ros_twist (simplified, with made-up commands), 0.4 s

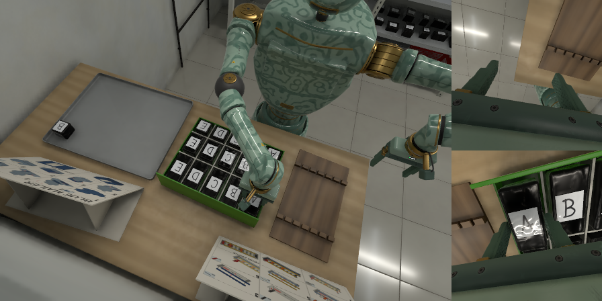R 632 -1 78, 0 0 -100, -4 -100 0, 56. L 415 360 180, 0 1 -100, 0 -100 -1, 89. Base. Camera 937 -20 880, -47 -15 -87, -37 93 4

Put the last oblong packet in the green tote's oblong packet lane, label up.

right_twist: {linear: {x: 0.000, y: -0.001, z: -0.045}, angular: {x: 0.00, y: 0.01, z: 0.00}}
right_gripper: {position: 0.071}
left_twist: {linear: {x: 0.000, y: 0.000, z: 0.000}, angular: {x: 0.00, y: 0.00, z: 0.00}}
left_gripper: {position: 0.089}
cmd_vel: {linear: {x: 0.000, y: 0.000}, angular: {z: 0.000}}
